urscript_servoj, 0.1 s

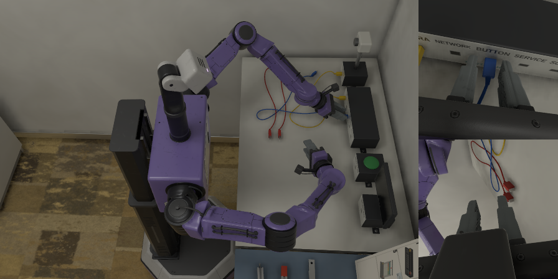R joints 102 18 57 80 28 -54 -2, 498 111 879, -24 91 -35, 8 -34 -94, 26. L joints 116 52 37 99 21 33 85, 667 318 809, 80 -2 -60, -3 -100 0, 31. Torso joints 633. Base. Camera 238 -763 2224, -7 56 -83, 100 4 -6
servoj([1.7733, 0.3126, 1.0017, 1.4021, 0.4836, -0.9342, -0.0424]) # right
rq_move(183) # right
servoj([2.0245, 0.9132, 0.6459, 1.7309, 0.3682, 0.5674, 1.4820]) # left
rq_move(171) # left
set_torso([0.633])
set_base([0.000, 0.000, 0.0000])

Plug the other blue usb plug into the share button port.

servoj([1.7741, 0.3124, 1.0016, 1.4033, 0.4832, -0.9327, -0.0426]) # right
servoj([2.1949, 1.0172, 0.5562, 1.8449, 0.4170, 0.6861, 1.4000]) # left
rq_move(103) # left
set_base([0.000, 0.000, -0.0006])
